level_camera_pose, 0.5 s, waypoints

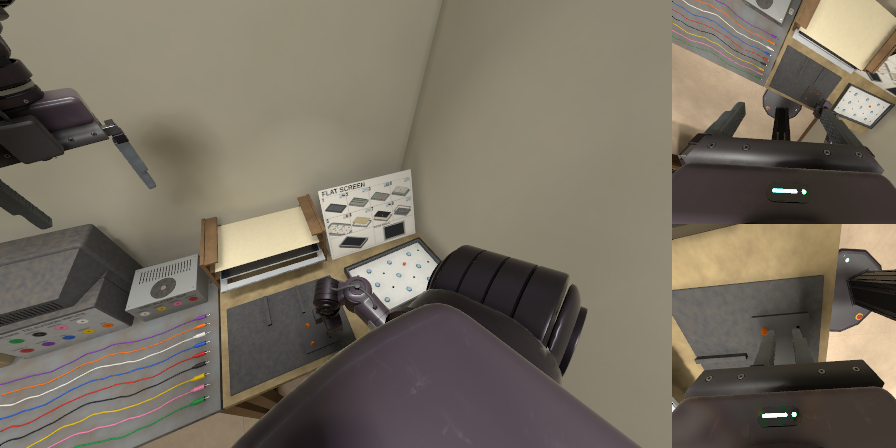R -20 744 254, 0 100 0, 35 0 -94, 24. L -330 202 238, 0 100 0, 73 0 68, 110. Base. Head -43 47. Camera 806, 0 73 68, 100 0 0
R495686314500600500535500406024 L418551310500600500573500568110 B500500500 E500500

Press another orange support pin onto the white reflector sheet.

R481689302500600500535500406024 L417551309500600500573500568110
